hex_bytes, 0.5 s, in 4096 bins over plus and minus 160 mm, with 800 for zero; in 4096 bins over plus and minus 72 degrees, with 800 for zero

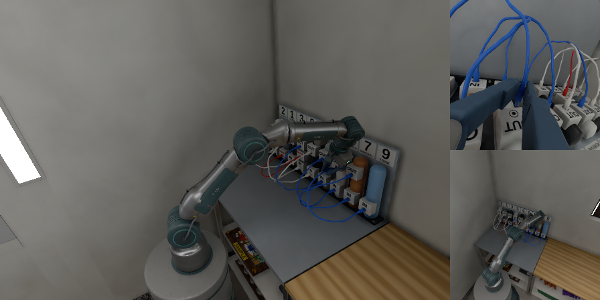R 356 667 947, -18 91 37, -39 -41 83, 12. Base. Camera 867, -6 48 88, 99 13 0

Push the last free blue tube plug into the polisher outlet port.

72C8067E87FF81581CE59800800800
